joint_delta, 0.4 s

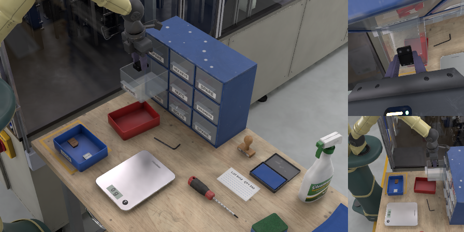R joints 18 40 0 89 3 45 -20, 605 -171 225, 12 0 -99, -1 -100 0, 33. Torso joints 829. Camera -217 -1217 1197, 51 53 -68, 74 -67 3

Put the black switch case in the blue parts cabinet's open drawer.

R500543503537502421498491
